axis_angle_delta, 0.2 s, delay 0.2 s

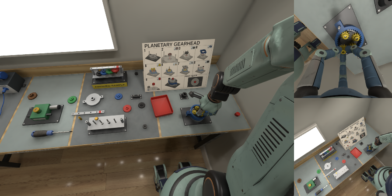R 304 -116 95, 2 -3 -100, 45 -89 4, 12, tips 0 -11 146, 13 8 147, -13 7 147. Base. Head -6 58. Camera 42 203 700, 53 -5 -85, -10 -99 0

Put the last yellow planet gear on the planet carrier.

position: 0.0 0.0 -1.0; gripper: 0.0; thumb: 0.0 1.1 -0.6; index: -1.5 -1.0 -0.9; middle: 1.6 -0.8 -0.9
base: 0.0 0.0 0.0
